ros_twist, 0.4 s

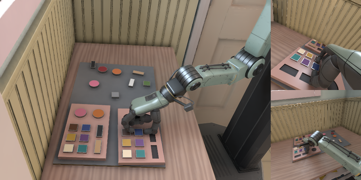R 599 187 26, 17 22 -96, 98 -16 14, 20, tips 22 29 129, 23 82 131, 8 53 78, -13 51 69. Camera 782 713 706, -21 -73 -65, -98 20 9

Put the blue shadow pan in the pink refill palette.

twist: {linear: {x: -0.002, y: 0.001, z: 0.012}, angular: {x: -0.08, y: 0.10, z: 0.00}}
gripper: {position: 0.023}
thumb: {thumb_x: 0.000, thumb_y: 0.000, thumb_z: 0.000}
index: {index_x: 0.001, index_y: -0.004, index_z: 0.002}
middle: {middle_x: 0.000, middle_y: 0.000, middle_z: 0.000}
ring: {ring_x: 0.000, ring_y: 0.000, ring_z: 0.000}
